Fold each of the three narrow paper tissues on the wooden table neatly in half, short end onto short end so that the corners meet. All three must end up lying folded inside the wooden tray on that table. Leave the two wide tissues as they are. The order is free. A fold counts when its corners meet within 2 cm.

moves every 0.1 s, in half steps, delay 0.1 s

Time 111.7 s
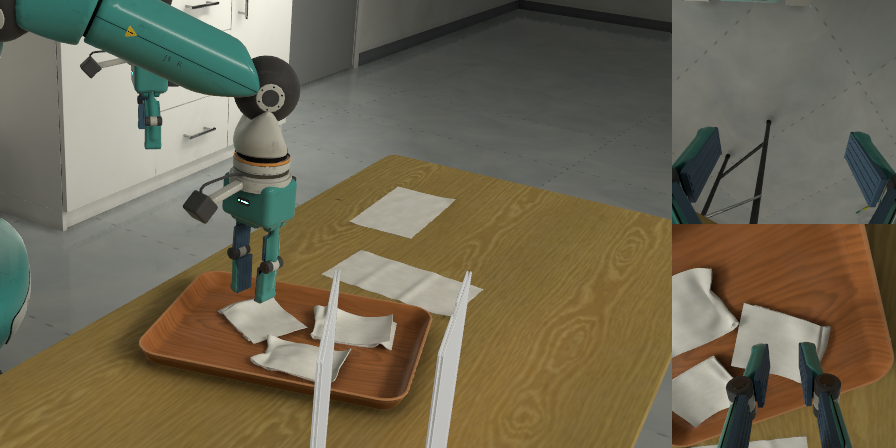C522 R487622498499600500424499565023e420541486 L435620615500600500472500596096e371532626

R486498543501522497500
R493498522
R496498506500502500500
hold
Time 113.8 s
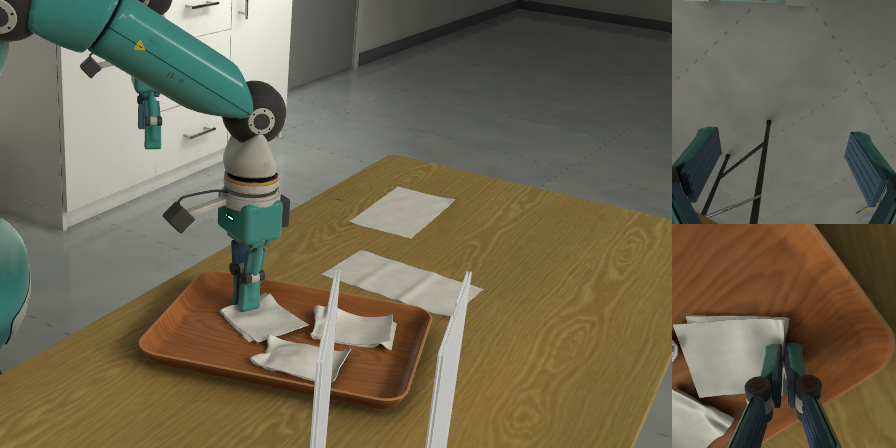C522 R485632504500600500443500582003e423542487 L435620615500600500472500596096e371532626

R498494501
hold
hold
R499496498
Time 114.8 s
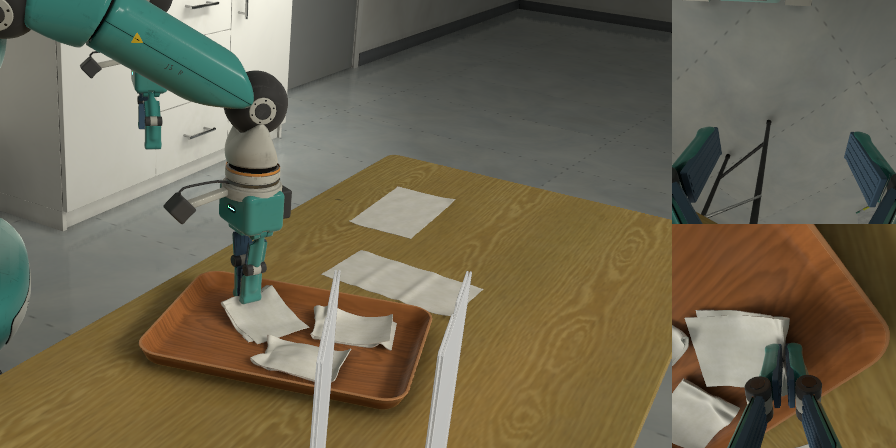C522 R486628503500600500443500582003e422541487 L435620615500600500472500596096e371532626

R508436480
R508434476500502500500
R505434471500514500500
R496438465500524500500
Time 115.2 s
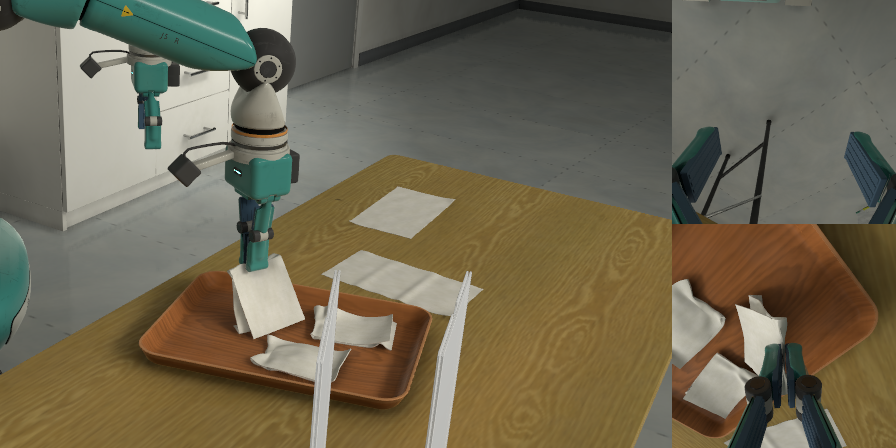C522 R488614499500600500443500582003e419540486 L435620615500600500472500596096e371532626

R490452459496530499500
R486466454491530499500
R483484453485530499500
R479496452480528498500
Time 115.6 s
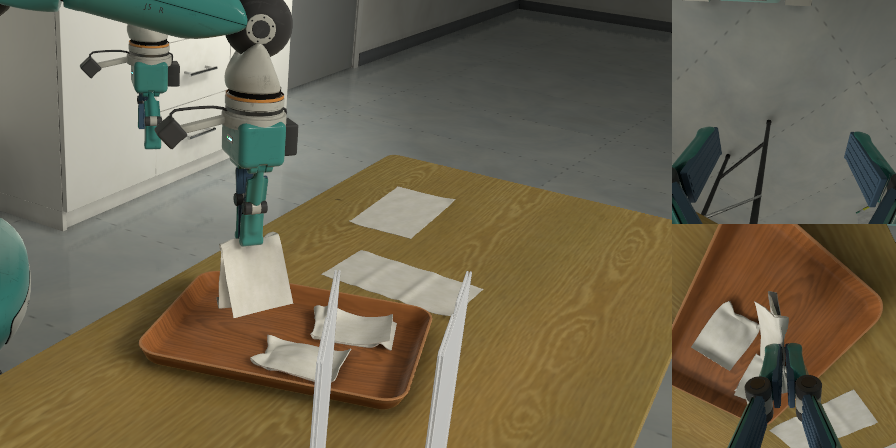C522 R485603489500600495464505593003e414537483 L435620615500600500472500596096e371532626

R477502453478528497500
R478502450478528497500
R478504450478528499500
R476504451478528499500
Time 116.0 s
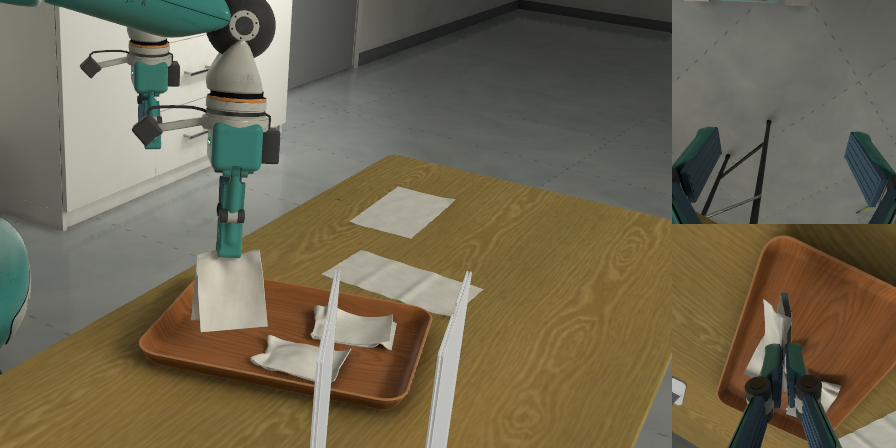C522 R481604479500598481483519597003e411536482 L435620615500600500472500596096e371532626

R476502451478528499500
R476502451480528497500
R478504450480526497500
R478502450478526499500
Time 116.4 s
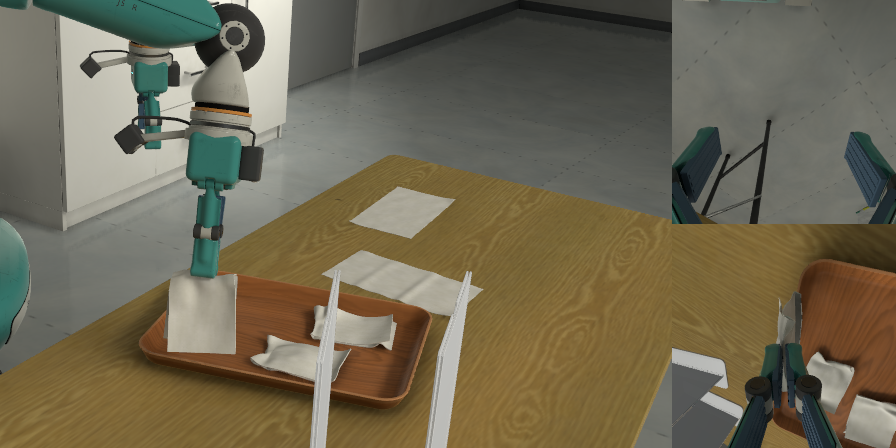C522 R476605468495594466504534594002e409535481 L435620615500600500472500596096e371532626

R479502459483524500500
R485502469487518498500
R492498484491510499500
hold
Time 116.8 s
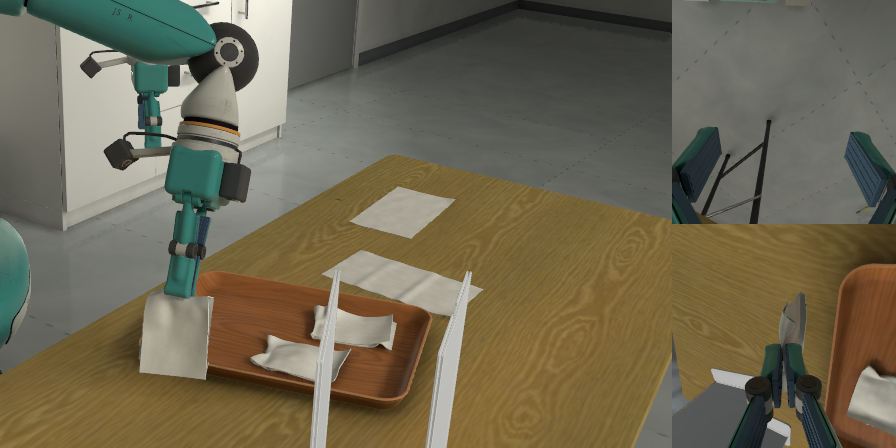C522 R472606459489589455521547586002e409536480 L435620615500600500472500596096e371532626

hold
hold
hold
hold
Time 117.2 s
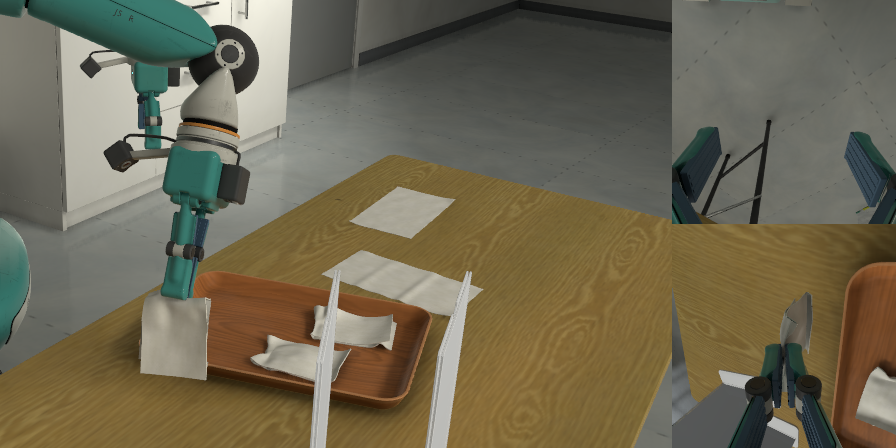C522 R472606459488588454522547585002e409536480 L435620615500600500472500596096e371532626

hold
hold
hold
hold
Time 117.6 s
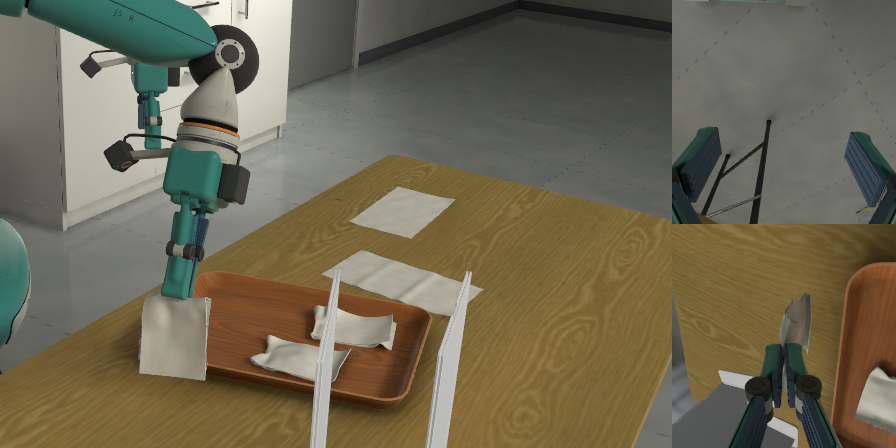C522 R472606459488588454522547586002e409536480 L435620615500600500472500596096e371532626

hold
hold
hold
R498510505
R496522512
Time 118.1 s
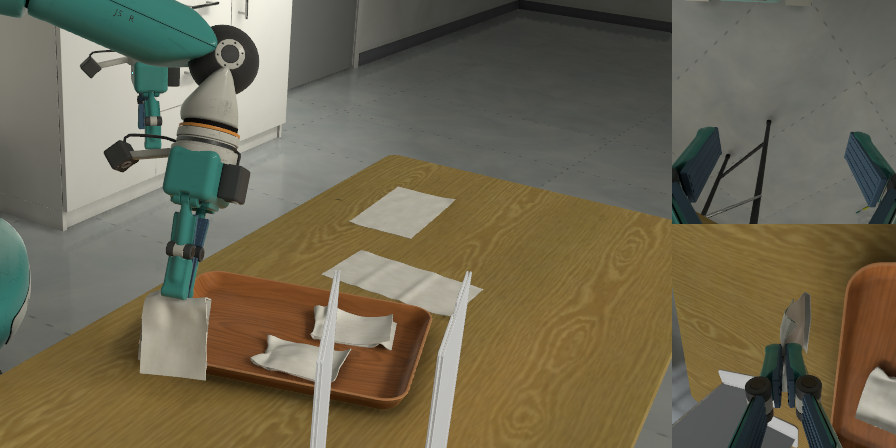C522 R472607459488588454522547586002e409536480 L435620615500600500472500596096e371532626

R500526519500498500500
R503524527
R507518538
R509514543
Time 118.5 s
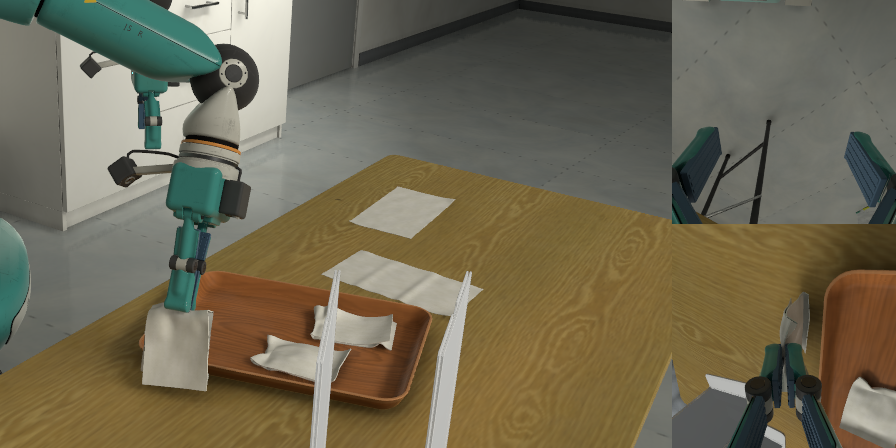C522 R472613464489588454521547586002e411537481 L435620615500600500472500596096e371532626

R510514545
R511516543
R511520543
R509526543
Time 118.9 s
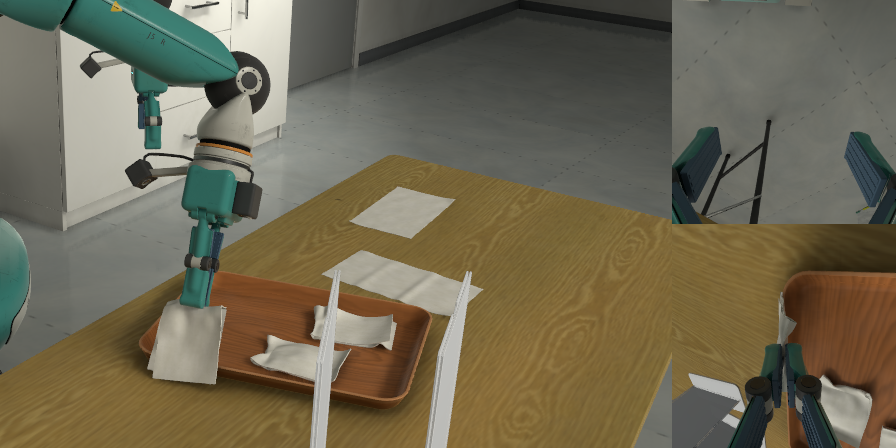C522 R474617474489588454521547586002e415538484 L435620615500600500472500596096e371532626

R508534542
R510536539
R510530539
R508522542
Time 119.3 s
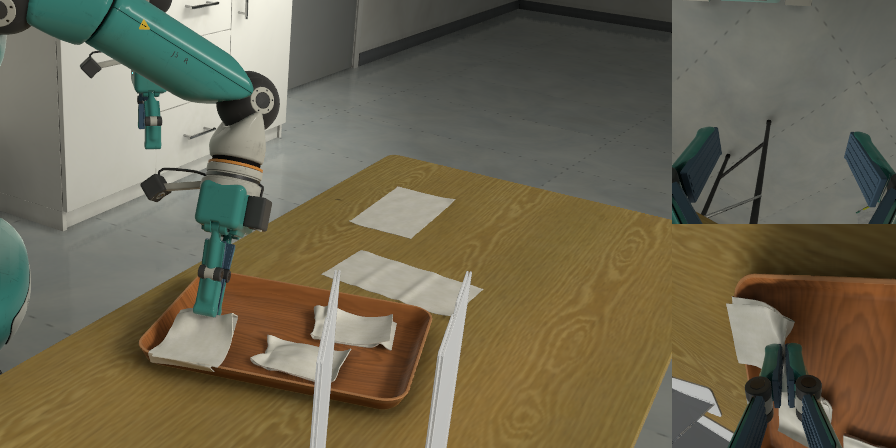C522 R477624483488588454521547586002e421541488 L435620615500600500472500596096e371532626

R510514545
R510510545
R510508545
R509506543
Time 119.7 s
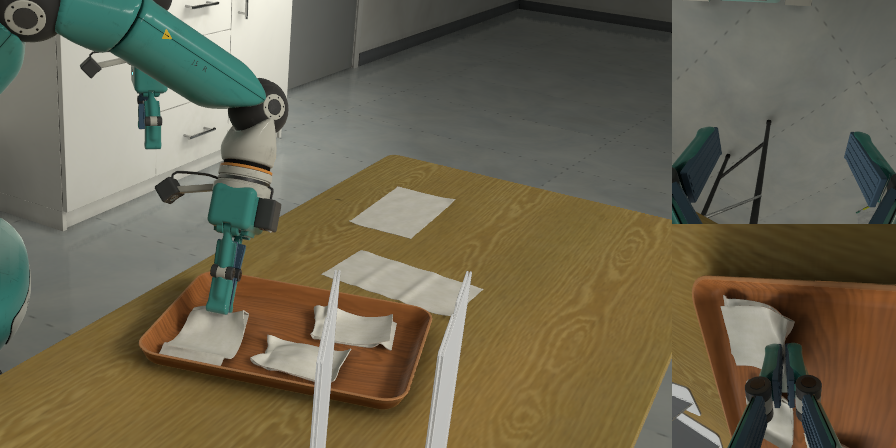C522 R479628493489588454521547586002e426543493 L435620615500600500472500596096e371532626

R505502526
hold
R499498498
hold
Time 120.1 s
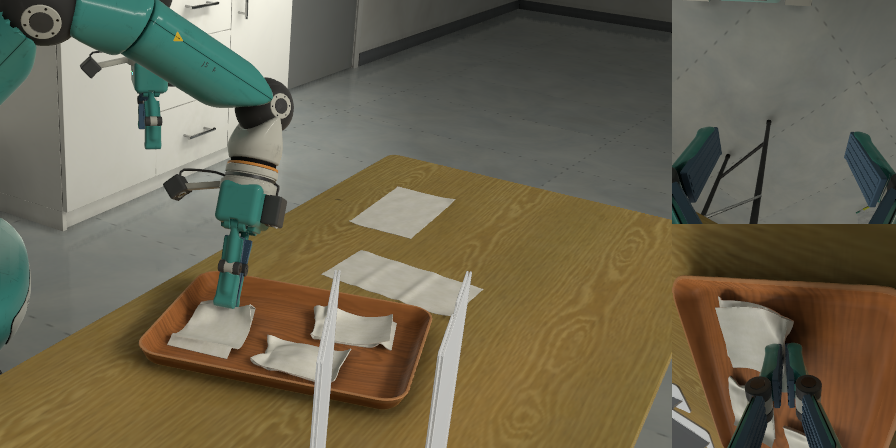C522 R480629498489588454521547586002e429545497 L435620615500600500472500596096e371532626

hold
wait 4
R499496498500500500513
hold
hold
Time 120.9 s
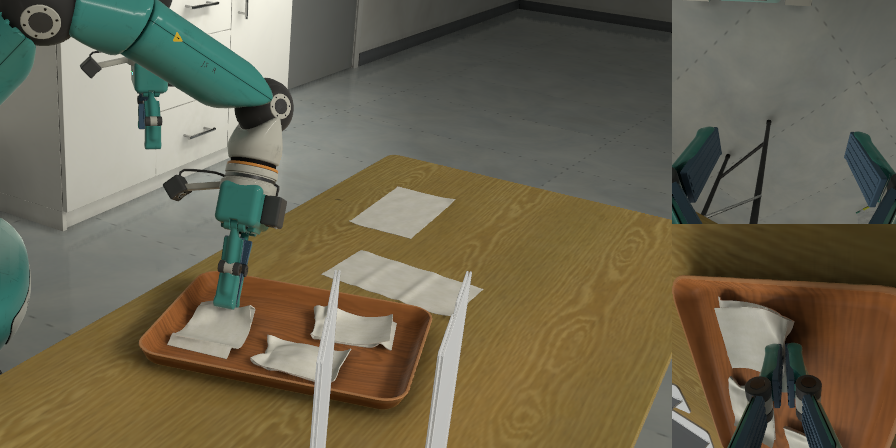C522 R480629498489588454521547586004e429545497 L435620615500600500472500596096e371532626

hold
hold
hold
R501480510
R502462518
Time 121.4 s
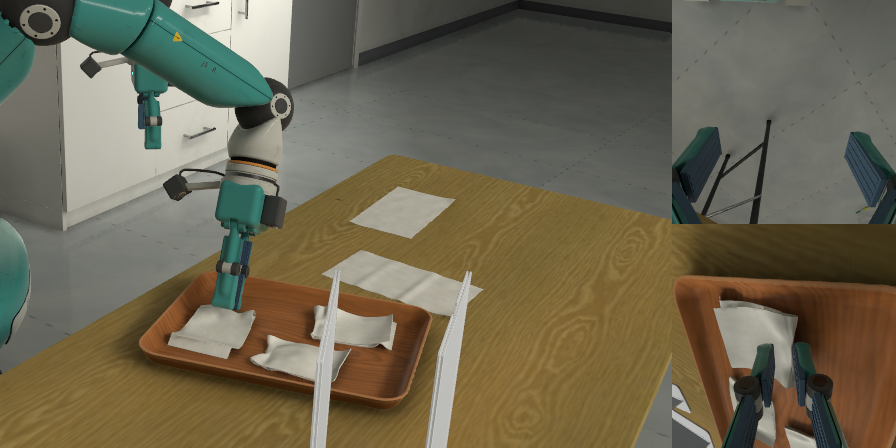C522 R480628498488588454521547586016e428545497 L435620615500600500472500596096e371532626

R503454520504498499500
R502456516506494500500
R498470507513486500500
R496488499518480498500
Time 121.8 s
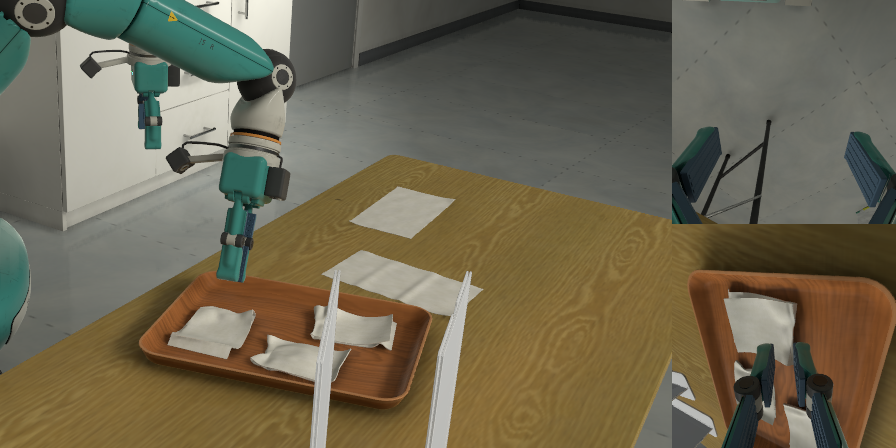C522 R481620501490589456519545587016e426543498 L435620615500600500472500596096e371532626

R492498490522478496500
R492502488523478498500
R494502489518480498500
R495500491515484499500
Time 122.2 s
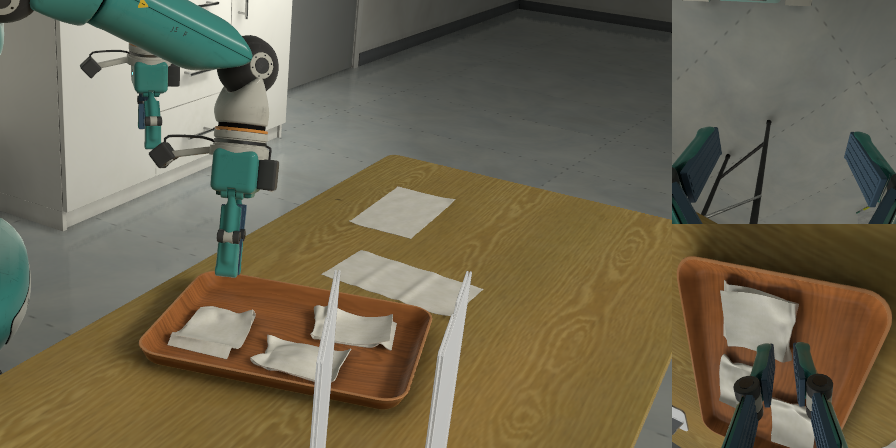C522 R480619500498595470505530595016e419538492 L435620615500600500472500596096e371532626

R496498495
R499498498502498499500
R500498500
hold
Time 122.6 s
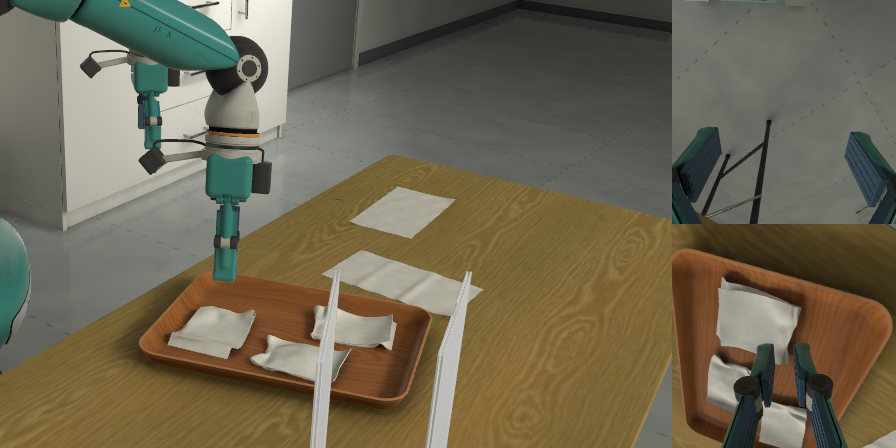C522 R479620499500597476498524597016e416537489 L435620615500600500472500596096e371532626

R499500498502502499500
R500514489513504500500
R503530478526508501500
R503536473532510499500
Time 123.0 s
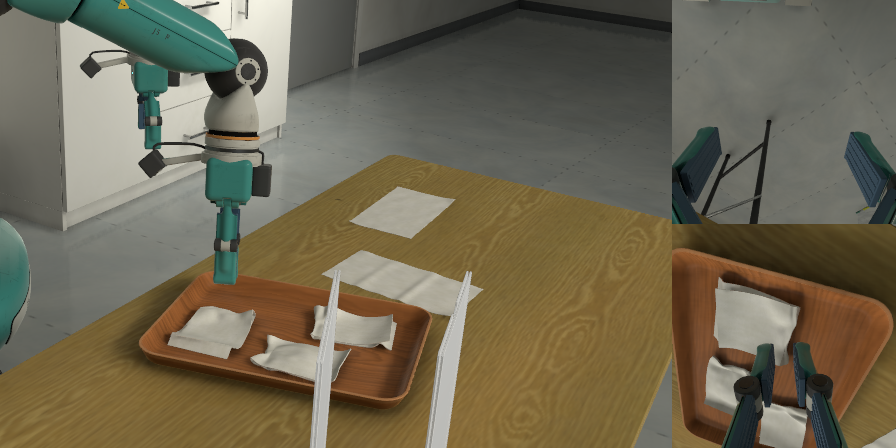C522 R479621498500598480499520598016e416537488 L435620615500600500472500596096e371532626

R505536477529508498500
R502528487517504500500
R501520496506502500500
R500512500
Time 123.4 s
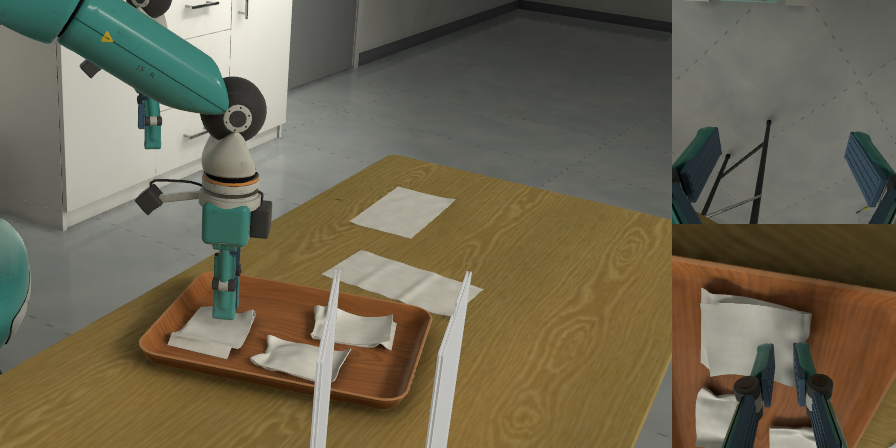C522 R480629493499600500505500600016e417540482 L435620615500600500472500596096e371532626

R497506499
R499502498500504500500
R499500496500508500500
R498498494500508500500
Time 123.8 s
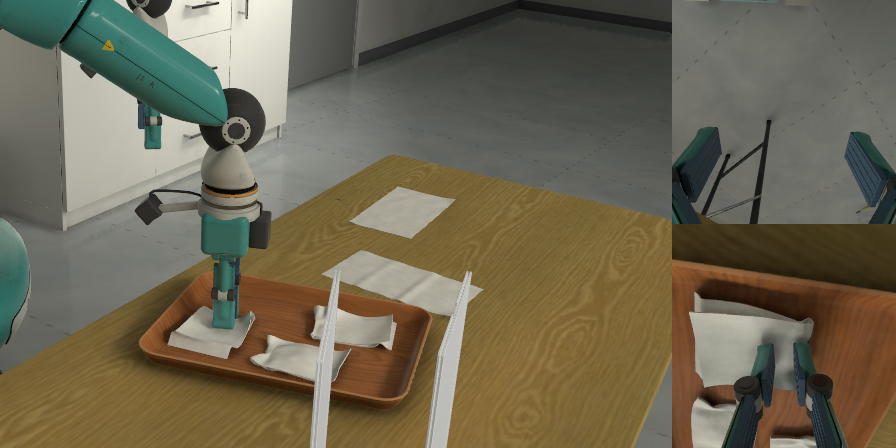C522 R480632493500600500507500600016e417540482 L435620615500600500472500596096e371532626

R497498492500508500500
hold
hold
hold
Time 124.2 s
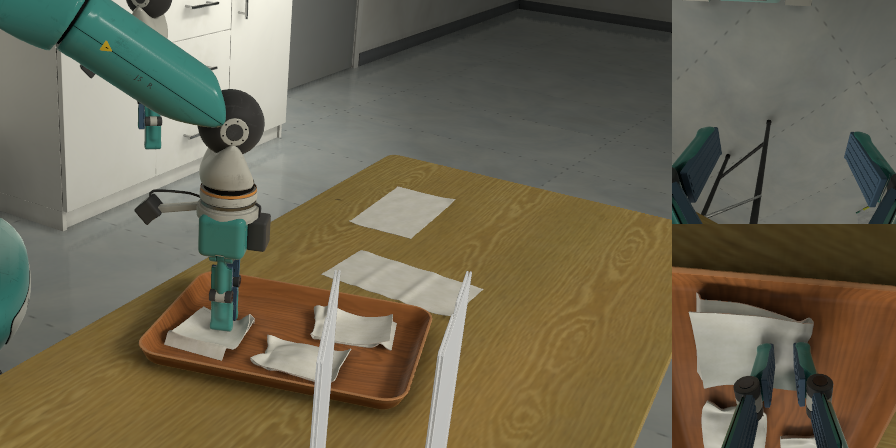C522 R480632492500600500512500599016e417540481 L435620615500600500472500596096e371532626

R501498504
R503498508
R503498508
R504496505
R503490503
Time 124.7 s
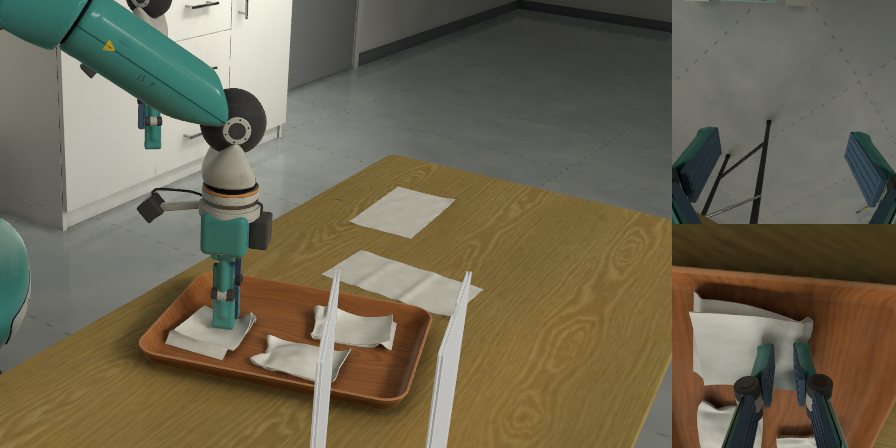C522 R480631493500600500512500599016e417540482 L435620615500600500472500596096e371532626

R501482502
R498470501500492500500
R497462499500482500500
R495464493497472499500
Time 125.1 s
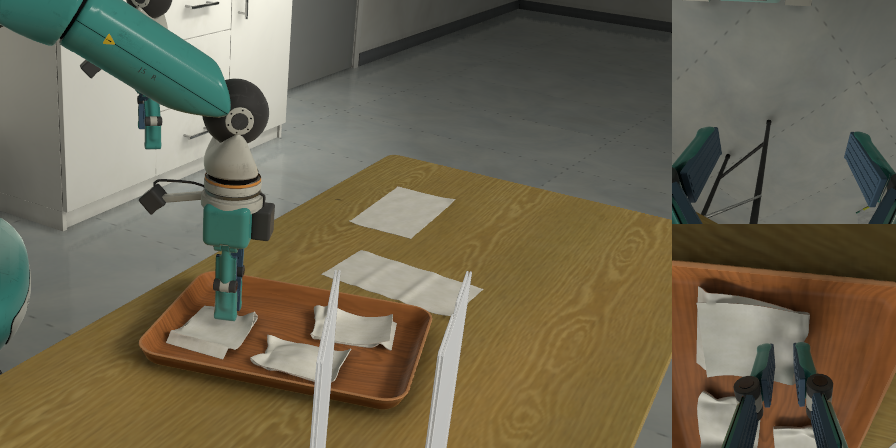C522 R481627494500600500507500600016e416539482 L435620615500600500472500596096e371532626

R494472489497466499500
R494484489497464499500
R497492491497464499503
R497494492497464499500
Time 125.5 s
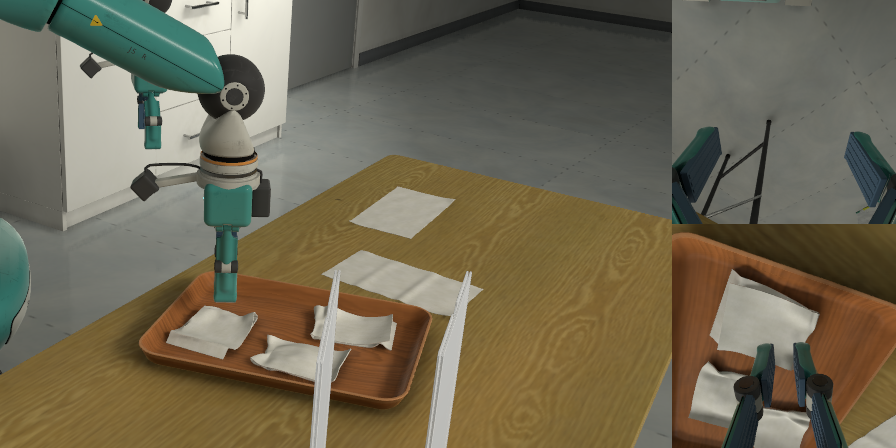C522 R480622492501600498482502598016e413537482 L435620615500600500472500596096e371532626

R495494493497466499500
R495496491497466497500
R495496491497464497500
R494496489497464499500
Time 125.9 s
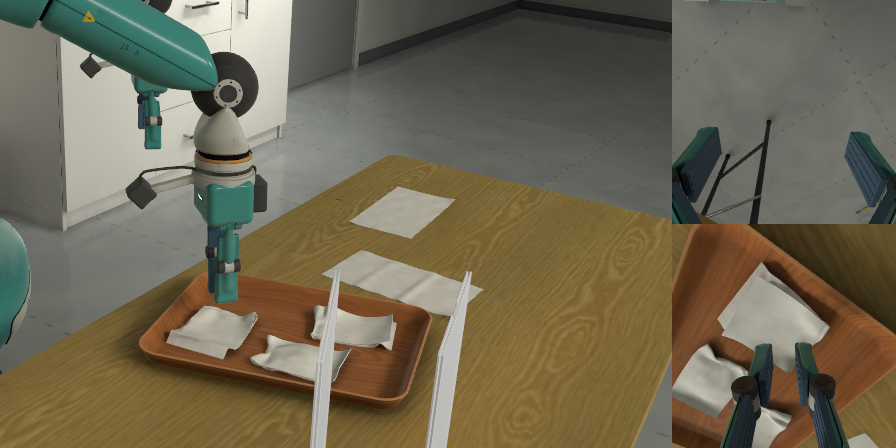C522 R479622490503600497456504590019e411536481 L435620615500600500472500596096e371532626

R494496489497464499500
R494496489497464499500
R494496489497466499503
R494496489497466497500
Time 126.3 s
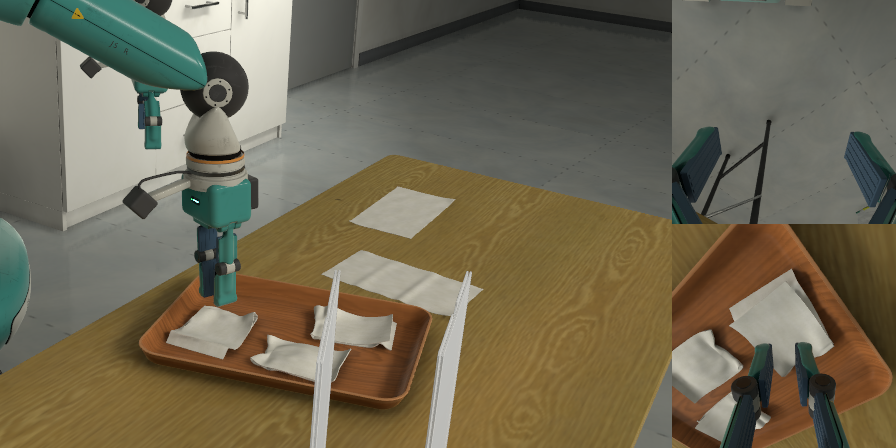C522 R478621488505600496435506576019e409536481 L435620615500600500472500596096e371532626

R494496489497464497500
R494496489497464499500
R495498491497466499500
R495498493497472499500
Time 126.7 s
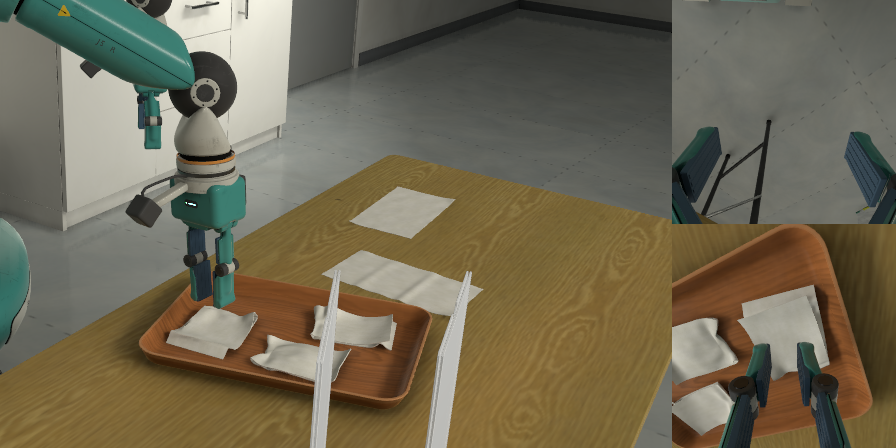C522 R477621486508600496417509555022e407535480 L435620615500600500472500596096e371532626

R495496493497478499500
R496496495499488498500
hold
R500498500500500500500
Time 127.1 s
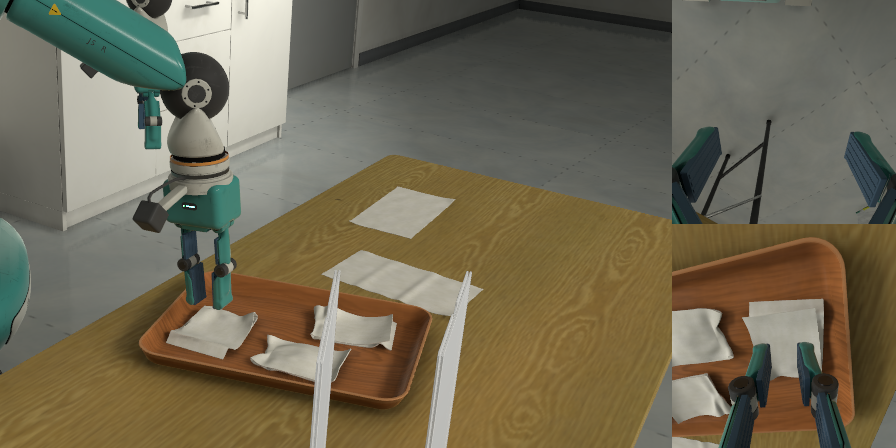C522 R476621484510599496409510540022e405534479 L435620615500600500472500596096e371532626

hold
hold
hold
R496498508491502499500
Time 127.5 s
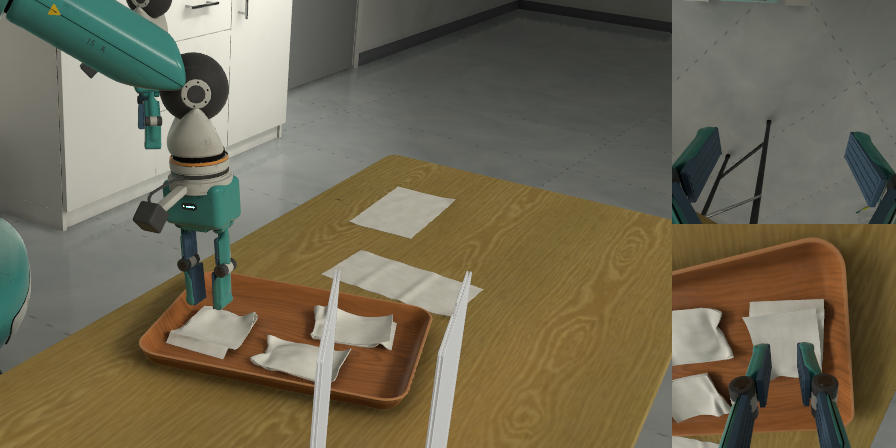C522 R476621484510599496409510540022e405534479 L435620615500600500472500596096e371532626

R491498518481502500500
R487500528473502501500
R484502533468502501500
R484500533466504501500
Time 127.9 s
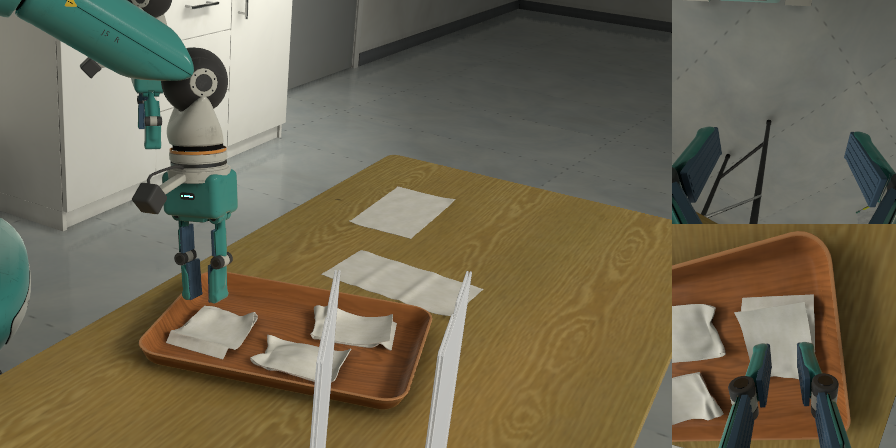C522 R474621489509598480410516540022e406534482 L435620615500600500472500596096e371532626

R486500533464504500500
R486500533464504500500
R485500535466504499500
R485500535466504499500
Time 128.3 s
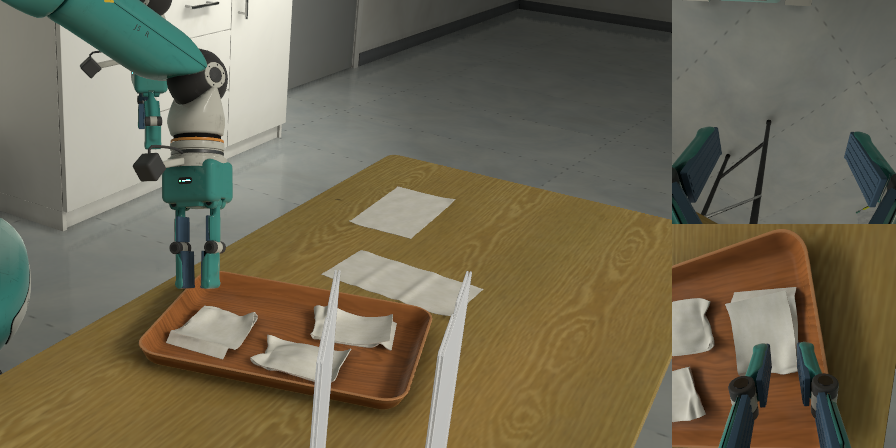C522 R471622497508588454411527536022e412535490 L435620615500600500472500596096e371532626

R484500533466504501500
R484498533466504501500
R485498535464504500500
R485498535464502500500
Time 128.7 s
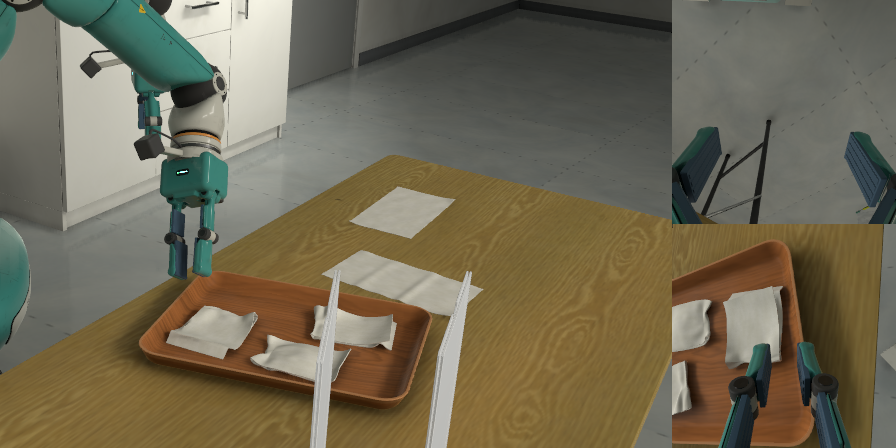C522 R468622504506573432412535530022e420538502 L435620615500600500472500596096e371532626

R484500533466502501500
R487500528472504499500
R490498520478504499500
R495498510487502500500
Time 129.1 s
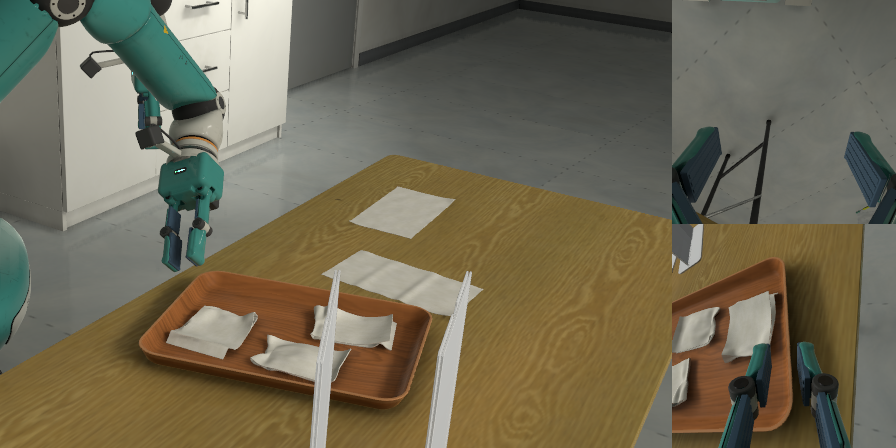C522 R465622512504553415412542523022e428545517 L435620615500600500472500596096e371532626

R497498503496500501500
hold
hold
R508514497
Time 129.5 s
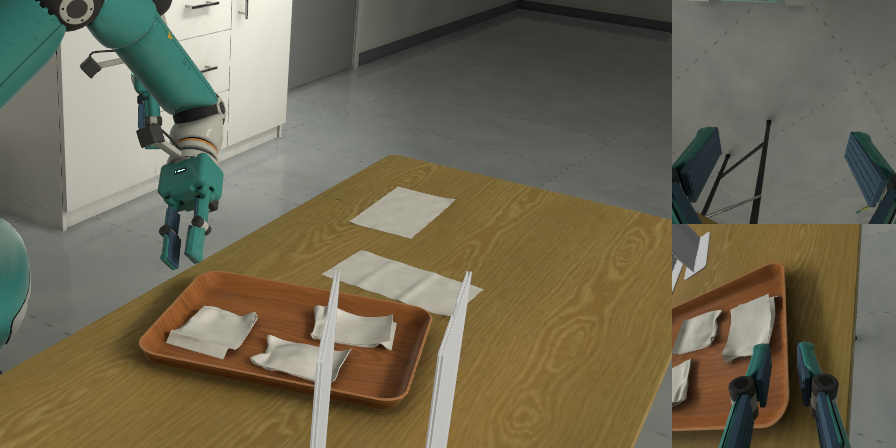C522 R464622512504552414412542522022e429545518 L435620615500600500472500596096e371532626

R513530495
R513532495
R511526496502500499490
R508516497502498499500
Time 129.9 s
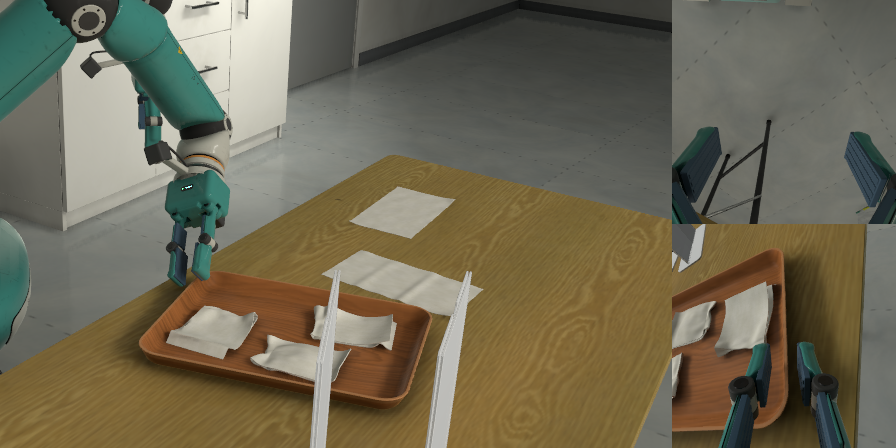C522 R467628512503552415412542522022e432549519 L435620615500600500472500596096e371532626

R504508499500498500478
R502504499
hold
hold
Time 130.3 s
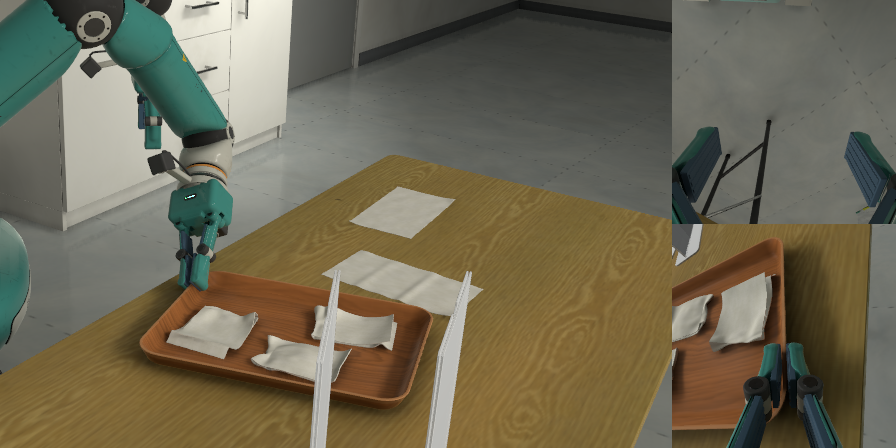C522 R468631511504552415412542522004e433550520 L435620615500600500472500596096e371532626

hold
hold
R514496491501496502500
R530496483501492502500
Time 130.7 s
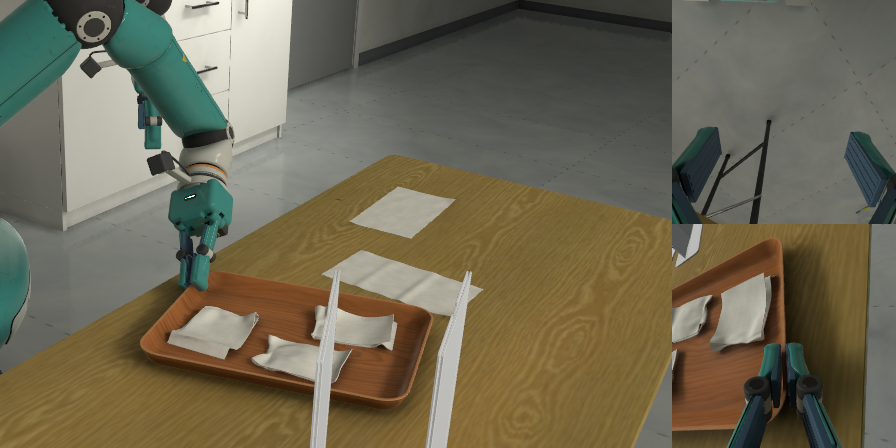C522 R468630511504552415412543522004e433550520 L435620615500600500472500596096e371532626

R546498475501490502500
R555498470501488502500
R556498467499486503500
R557498469498486501500
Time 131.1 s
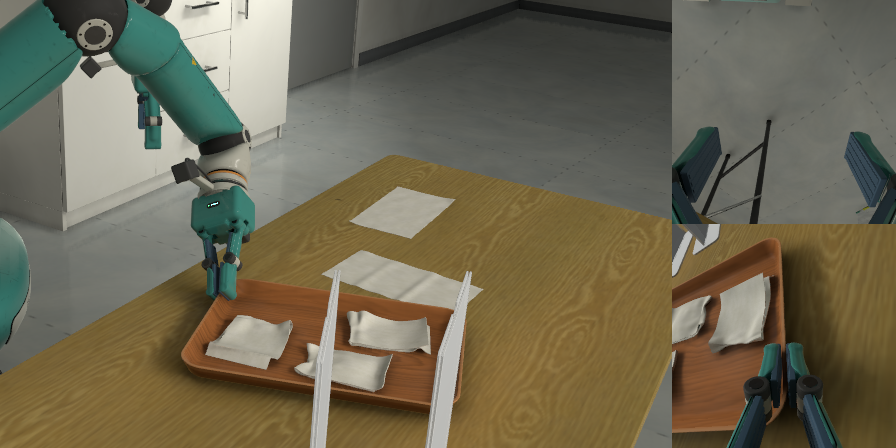C522 R479630505510552416411542515004e435552516 L435620615500600500472500596096e371532626

R557498469500486500500
R559498469501486502500
R560498470501486502500
R558498473500484500500
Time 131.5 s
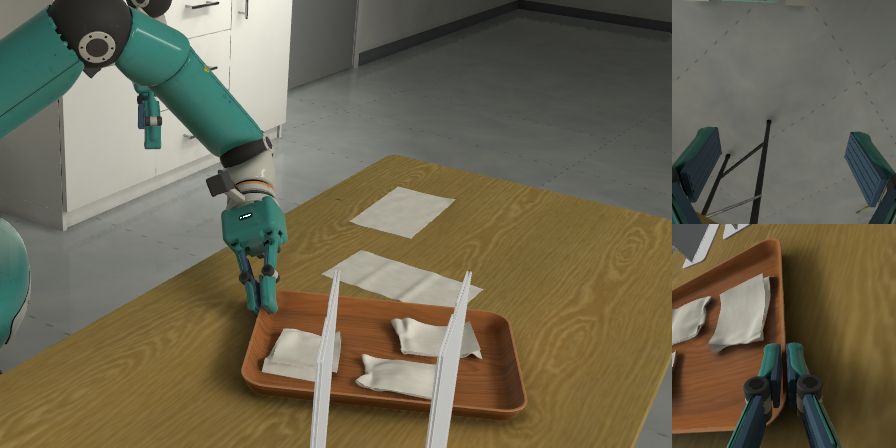C522 R492630498519552417410542507004e438554512 L435620615500600500472500596096e371532626

R559496475500482500500
R562496476499482503500
R562498476499482503500
R558500477500484500500
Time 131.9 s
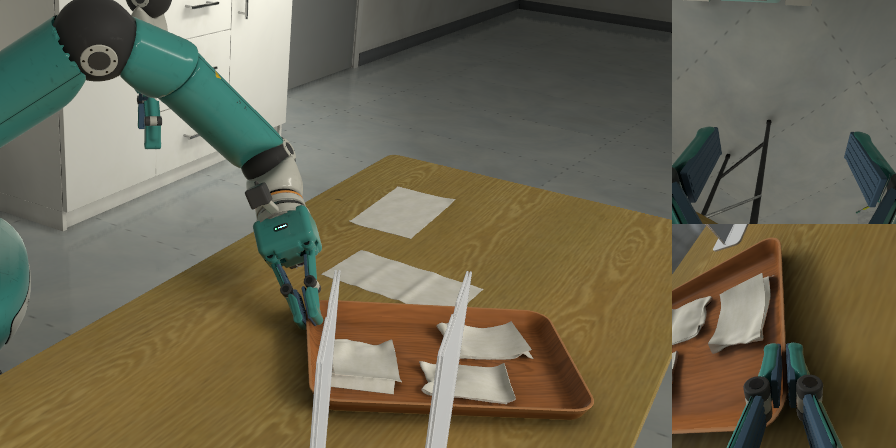C522 R506630492529552420410542495004e440556508 L435620615500600500472500596096e371532626

R548498481500486500500
R540496486499488503500
R521498493
R506498498
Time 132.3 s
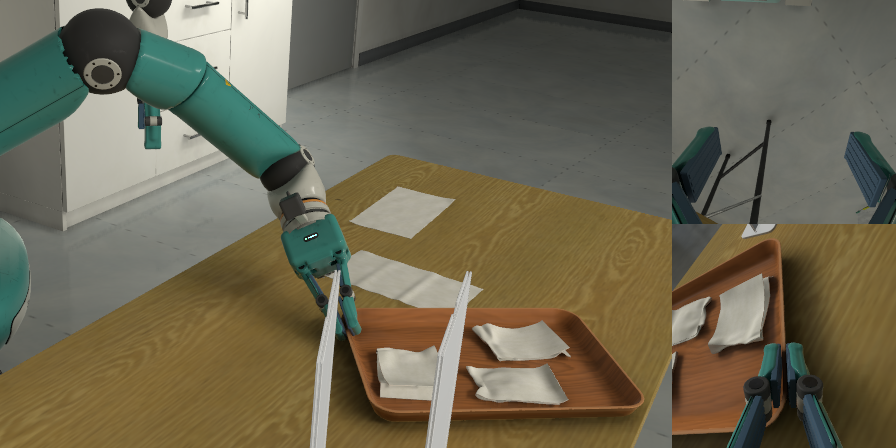C522 R516630488536552422411543487004e442559505 L435620615500600500472500596096e371532626

hold
hold
R514498497501496502500
R533498497501492502500
R551500495501488502500
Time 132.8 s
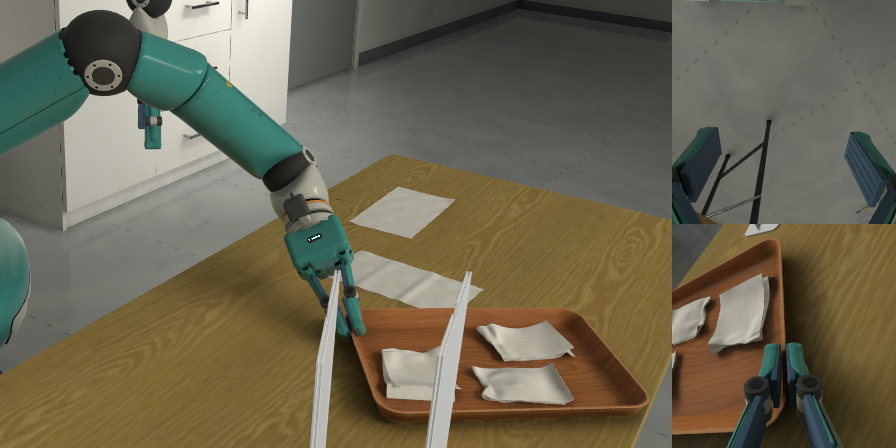C522 R518630488537552423411543486004e443560505 L435620615500600500472500596096e371532626

R561500493499484503500
R563498493498478501500
R564496494500474500500
R559496500501472502500
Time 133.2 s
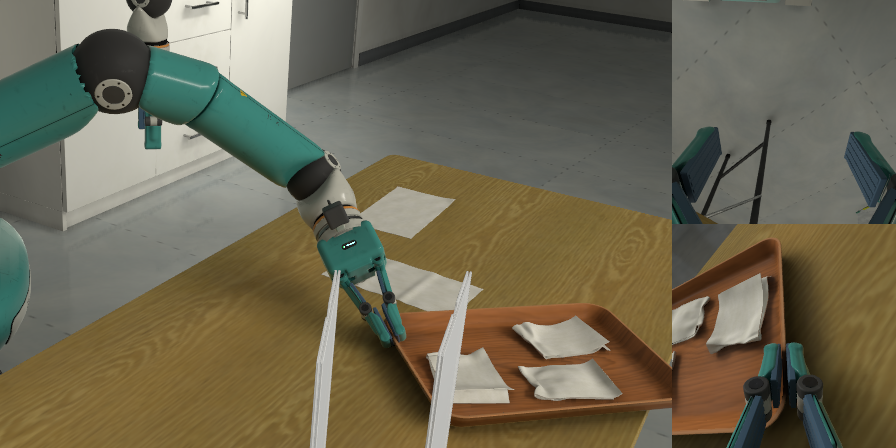C522 R530631486545552427413543476004e446565504 L435620615500600500472500596096e371532626

R554498509499472503500
R551498512498472501500
R550498516498472501500
R549496519498472501500
